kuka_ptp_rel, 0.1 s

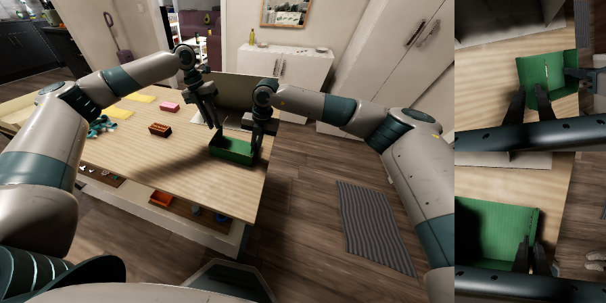R joints 87 17 -85 94 -93 94 -93, 601 -16 28, 0 0 -100, -18 -98 0, 8. L joints 90 41 -79 92 106 -87 41, 636 168 112, -6 -35 -93, -18 -92 36, 22. Torso joints 531. Base. Camera 134 16 497, 68 13 -72, 19 -98 0

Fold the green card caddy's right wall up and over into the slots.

R: GRIP(4.3)
L: PTP_REL {A1 -0.09, A2 -0.95, A3 -0.96, A4 0.54, A5 -1.70, A6 -0.11, A7 1.35}
L: GRIP(56.2)
